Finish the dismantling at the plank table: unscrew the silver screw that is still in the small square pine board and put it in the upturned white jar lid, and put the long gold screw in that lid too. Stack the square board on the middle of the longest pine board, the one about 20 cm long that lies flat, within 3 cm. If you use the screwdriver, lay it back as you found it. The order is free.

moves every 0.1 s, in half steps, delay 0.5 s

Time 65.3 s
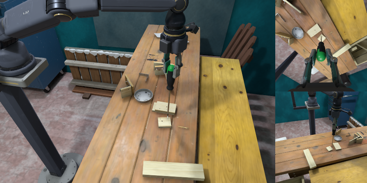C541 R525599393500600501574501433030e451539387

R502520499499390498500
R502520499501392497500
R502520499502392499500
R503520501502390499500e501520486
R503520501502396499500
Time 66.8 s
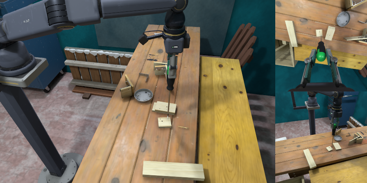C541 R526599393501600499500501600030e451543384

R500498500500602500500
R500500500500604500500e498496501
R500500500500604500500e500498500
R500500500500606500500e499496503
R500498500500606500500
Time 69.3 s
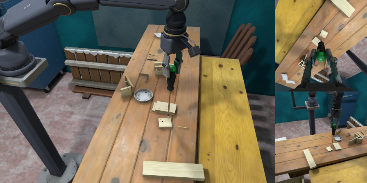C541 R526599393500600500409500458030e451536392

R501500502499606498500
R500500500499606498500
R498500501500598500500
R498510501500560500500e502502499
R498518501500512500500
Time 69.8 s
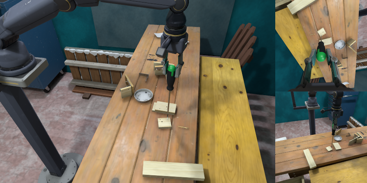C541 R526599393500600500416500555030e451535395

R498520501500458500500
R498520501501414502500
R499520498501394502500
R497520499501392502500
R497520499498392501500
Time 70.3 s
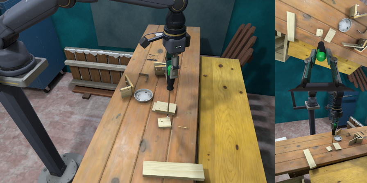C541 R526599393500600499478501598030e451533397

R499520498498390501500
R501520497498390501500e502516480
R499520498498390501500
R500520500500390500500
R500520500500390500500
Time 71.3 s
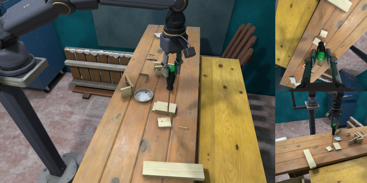C541 R525599393500600500411500454030e451536392

R499520498501390502500
R497520499499390503500
R497520499498390501500
R499520498498390501500
R501520497498390501500
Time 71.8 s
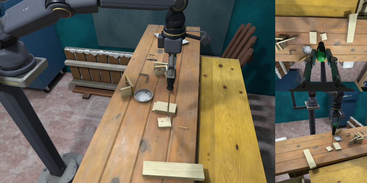C541 R526599393501600500492500400030e451537389

R501520497498390501500e501518486
R501520497497392499500
R501520497499392498500
R501520497499390498500
R501520497499390498500
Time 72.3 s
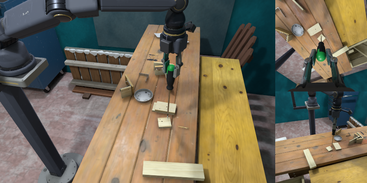C541 R525599393500600501581500441030e451539387

R503520498499390498500
R503520498502390499500e500518484
R502520499502392499500e500520484
R500520500502392499500e497516483
R501520502502398499500
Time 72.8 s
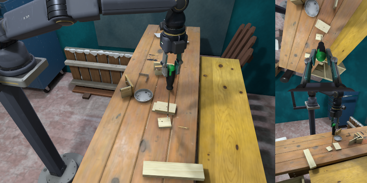C541 R525599393499600500593501537030e451541386

R500520500502434499500
R500520500
hold
R500520500501496502500
hold
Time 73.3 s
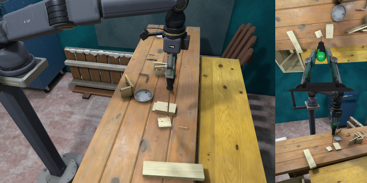C541 R525599393500600499519501598030e451544384

hold
R499510498
R501500497
R501498497
R499498498502506499500
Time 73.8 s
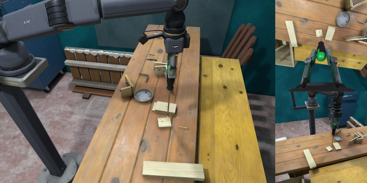C541 R525599393500600499500501600030e451544384

R500498500500544500500
R500498500500584500500
R500500500500602500500
R500500500500606500500e498496501
R500498500500606500500e500498500
R500500500500606500500
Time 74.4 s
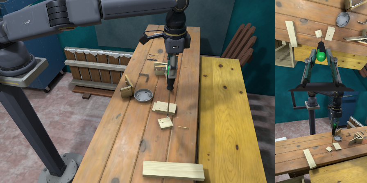C541 R525599393500600500501500600030e451544384

R500500500500606500500
R500498500500604500500
R500498500500606500500
R500500500500606500500
R500500500500604500500e498496501
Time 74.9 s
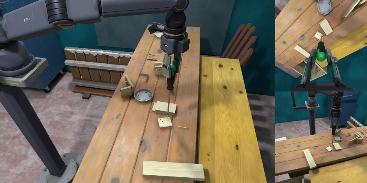C541 R525598392500600500580500559030e451543385

R500500500500606500500
R500500500500606500500
R500498500500606500500
R500500500500606500500
R500498500500604500500
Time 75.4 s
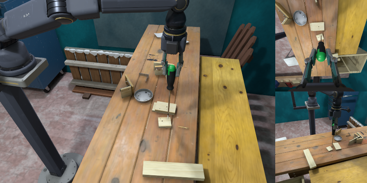C541 R525598392500600500593500463030e451540387

R500498500500604500500e499494503
R500500500500606500500e498496501
R500500500500606500500
R500500500500604500500
R499500498500604500500
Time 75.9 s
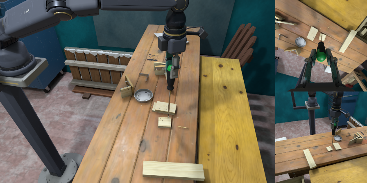C541 R525599392500600500517500402030e451538389

R500498500500606500500
R501498502499606498500
R500500500499606498500
R500500500500606500500e500496504
R500500500502604499500
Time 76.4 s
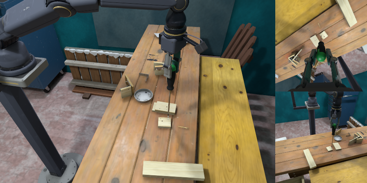C541 R525599392500600500426500433030e451537391

R499500498500604500500
R500498500500606500500
R500500500500606500500
R500502500500598500500
R499510503500560500500
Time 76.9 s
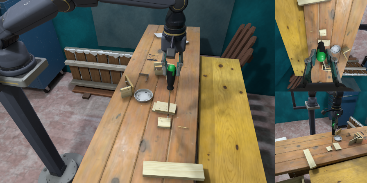C541 R526598393500600500404500527030e451535393

R498518504500514500500
R498520501500458500500e498506485
R498520501501414502500
R499520498501396502500
R497520499501392502500
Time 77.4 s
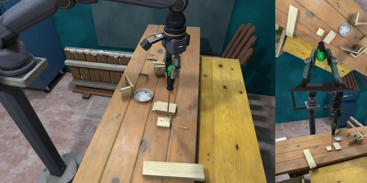C541 R525599392500600500470500595030e451533397

R499520498501390502500
R500520500498390501500
R499520498500390500500
R499520498500390500500e500512479
R499520498500390500500e500514479
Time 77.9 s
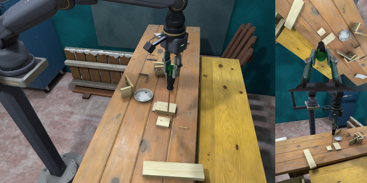C541 R525599393500600500433501574030e451534395

R500520500499390498500e500512484
R500520500500390500500
R501520502500390500500
R500520500500390500500
R500520500500390500500
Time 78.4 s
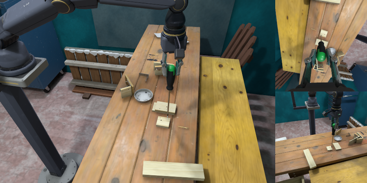C541 R525599393500600500402500483030e451535392

R500520500500390500500
R499520498501390502500e501518481
R499520498501390502500e502520483
R499520498501392502500e501516486
R500520500498392501500e502516487
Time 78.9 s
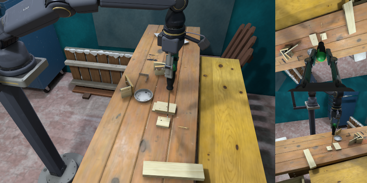C541 R525599393500600499463499407030e451537390

R500520500498390501500
R499520498500390500500
R501520497500392500500
R501520497500392500500
R502520499499392498500
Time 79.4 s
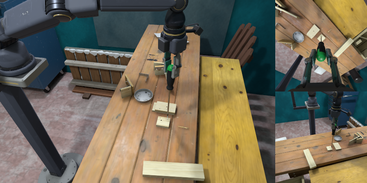C541 R525598393500600500559500419030e451539387

R502520499499392498500
R502520499499392498500e500518484
R502520499501390497500
R502520499502390499500
R503520501502392499500
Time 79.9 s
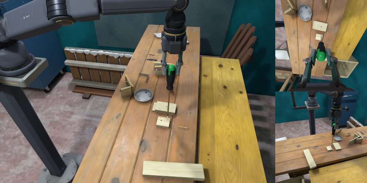C541 R525598393499600500600501508030e451541386

R502518499502400499500
R500518500502436499500
R500518500503476501500
hold
hold
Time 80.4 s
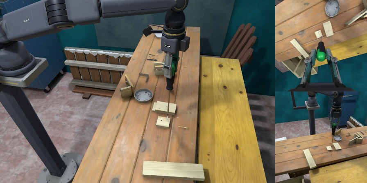C541 R525598393500600499546501589030e451543384

R500506500
R502496499
R502492499
R500492500500504500500
R500494500499542498500
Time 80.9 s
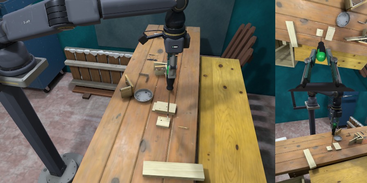C541 R525598393500600499500501600030e451544384

R500498500500582500500e500498500
R500500500500598500500e501500502
R500500500500600500500e499496503
R500498500500602500500e499494503
R500498500500602500500
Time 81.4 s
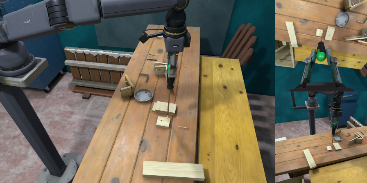C541 R525597393500600500506500600030e451544384

R500500500500602500500
R500500500500602500500
R500498500500602500500
R500498500500602500500
R500500500500602500500e498496501
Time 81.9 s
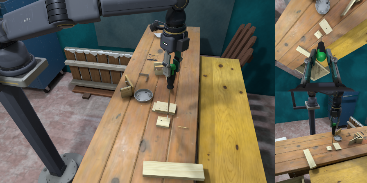C541 R525597392500600500584500554030e451543385

R500500500500602500500
R500500500500602500500
R500498500500602500500
R500500500500600500500
R500500500500602500500
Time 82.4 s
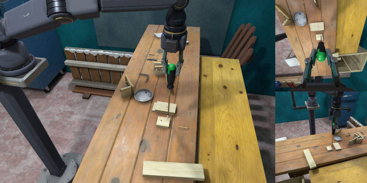C541 R525597392500600500592500460030e451540387

R500498500500602500500e498496501
R500498500500602500500
R500500500500602500500
R500500500499602498500
R500500500500602500500
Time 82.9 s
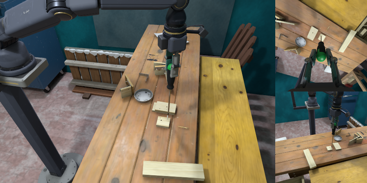C541 R525597392500600500519500402030e451539388

R500500500502602499500
R500498500500600500500
R500500500500602500500e500496504
R500500500500602500500e499496503
R499500498500594500500e498494504
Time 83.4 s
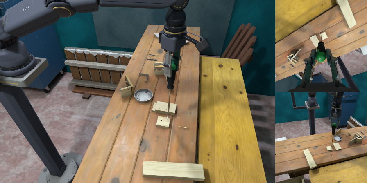C541 R525597392500600500429500430030e451537390

R496498498500558500500
R493500492500520500500
R487502485
R479506480500500500500
R483514482
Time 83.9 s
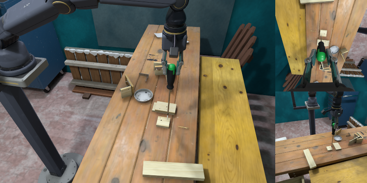C541 R525597392500600500402500519030e451535392

R491522489
R495526496
R497524499
R499516498
R502510499498500501500
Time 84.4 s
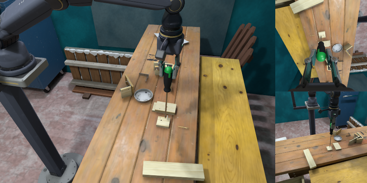C541 R522598389500600500407500536030e448532390

R500510500487500505500
R500510500474500508500
R501510502469500511500
R501510502469500511500
R498510501479500507500
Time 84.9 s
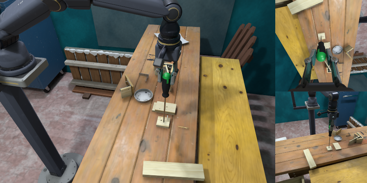C541 R521603388500600500407500536030e448532388

R500510500489500504500
hold
hold
hold
R499500498
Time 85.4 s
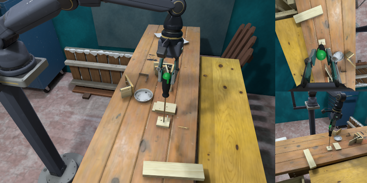C541 R521603389492597479407500536031e452535397

R499488498
R497466499498498501500
R494452501496494505500
R485464502493488511500
R478486501489482518500
R473498502485476522500
R470504501485476522500
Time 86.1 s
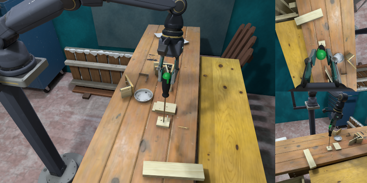C541 R521602388491597476407500536030e453535399

R471506503485476522500
R473508502485476522500e502502511
R475510501486476524500
R476512502486476524500
R474512503484476525500
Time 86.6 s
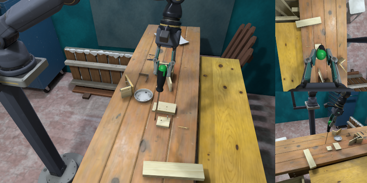C541 R517596389483593466403490523030e453533403

R476512502484476525500
R479514503486476524500
R478514501486476524500
R479514503486476524500
R479516503485478522500
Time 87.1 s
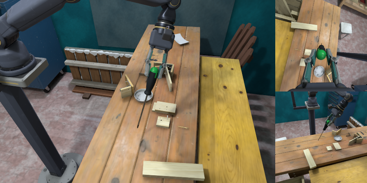C541 R509598389473582449404470503030e453533407

R479516503485478522500
R480516502486476524500
R481516504487476526500
R481518504484478525500
R482518505484478525500
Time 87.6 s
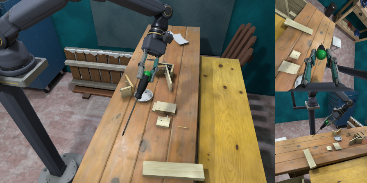C541 R503602390470567432416448487030e454534412

R482516505484478525500e505514513
R482516505486478524500
R484518504486478524500
R484518504484478525500
R485518506484478525500
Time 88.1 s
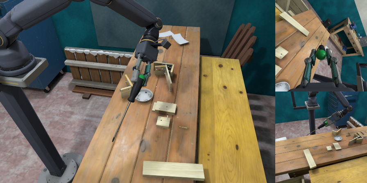C541 R497607391474549417434428478030e455536417

R485518506484478525500
R485516506484480525500
R485518506484480525500
R486518508484478525500
R486518508484478525500
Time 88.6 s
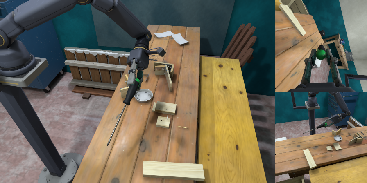C541 R493612392483531406459412478030e456540422

R486518508485480527500
R487518510484480525500e498518533
R487520510484478525500e495518540
R487518510484478525500e496520533
R487518510484480525500
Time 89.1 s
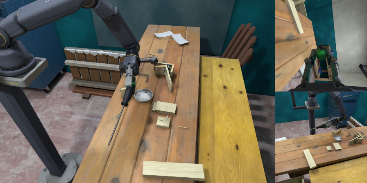C541 R489617394498514401486402486030e457545428

R490520510484480525500
R487520510484480525500
R487518510484480525500
R488520511484478525500e490524535
R489520513484478525500e486524547
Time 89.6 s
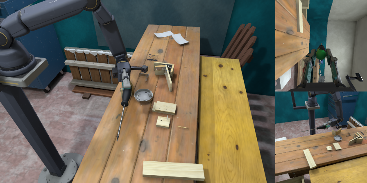C541 R485622396517501402512401501030e457550437

R488520511483480523500
R488520511483480523500
R487520514483480526500
R487520514483480526500
R487520514484478525500
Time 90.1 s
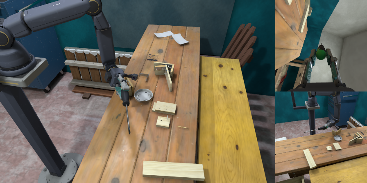C541 R482627399538494408534408520030e456557444

R490520515483478523500
R488522516482480524500
R488522516482480524500
R488522516483480523500
R488522519483480523500
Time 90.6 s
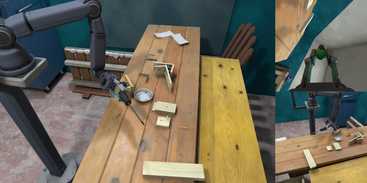C541 R478633403557491419548423542030e453564452

R488522519483478526500
R489522520483478526500
R489522520483480523500
R489522520483480523500
R488522523483478523500e487512514
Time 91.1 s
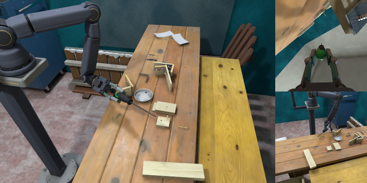C541 R475639407575495434553444564030e450570459

R489522525482478524500e494510506
R490522527482478524500e492508509
R490522527483478523500e486506515
R490524527484480521500e494504506
R490528522486484520500e507508492
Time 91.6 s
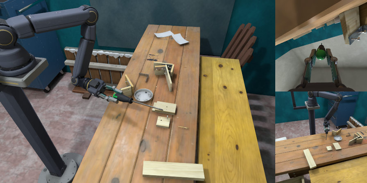C541 R472645413587505450548469582030e445575464

R493532516490486515500e505514493
R496532509494492506500
R500528504
R500518500499500498500
R500510500
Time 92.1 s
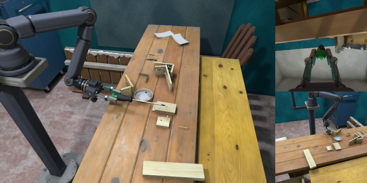C541 R469652420593519468534493594030e443577467

hold
hold
R500500500501500502510
R500500500501500502507
hold
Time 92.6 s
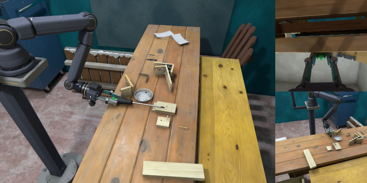C541 R468659423593522472528500596030e443583466

R500500500500500500500
R500500500
hold
hold
R496496500
R494490501501500502500
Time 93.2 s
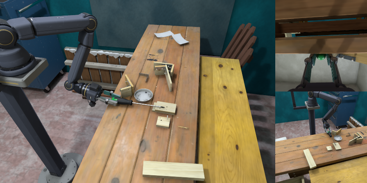C541 R468660423593522472529500596032e443583466

R492472502503500505500
R490454503502500508500
R493442504503500514500
R497440502505500518500
R499452498503500514500
R501472497503500510500
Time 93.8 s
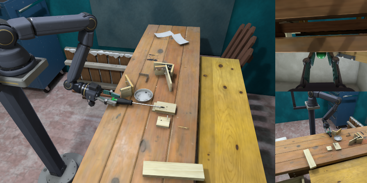C541 R467659423593523472529500596038e443582466

R502488499
R500496500
hold
hold
R504500500502504499500
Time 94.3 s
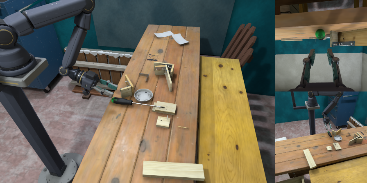C541 R466645424590536474528500596038e444561466

R508498498506510499500
R516496496512518498500
R521496493519524496500
R525496491522528494500
R525496491522530494500
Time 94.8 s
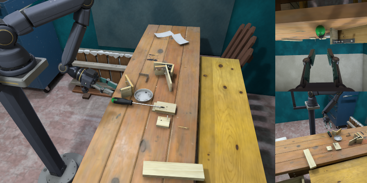C541 R466643423589538474529499596038e444558465

R526494490523530496500
R526494490523528496500
R526496490522530494500
R527496491522530494500
R526496490521528497500
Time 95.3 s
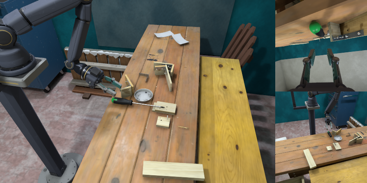C541 R471642422583539461548484586038e447551460

R526496490523528496500
R526496490523530496500
R526498490522530494500
R526498490522528494500
R525496488523528496500
